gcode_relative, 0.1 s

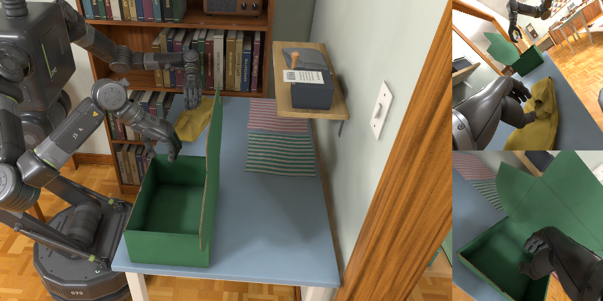R 441 -309 1002, 0 0 -100, 99 11 0, 30, tips 15 24 124, 21 69 125, 4 70 125, -12 70 122, -28 72 109. L 462 226 820, 2 -46 -89, -6 89 -46, 30, tips 15 -24 124, 21 -69 125, 4 -69 125, -13 -70 122, -28 -71 109. Base. Camera 605 -1078 1623, 1 78 -62, 100 0 1

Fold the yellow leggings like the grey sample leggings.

T1 G91 G1 X0.0 Y0.0 Z0.0 A0.0 B0.0 C0.0 S30.0
T2 G91 G1 X2.3 Y-2.0 Z5.0 A1.6 B0.4 C2.5 S32.0
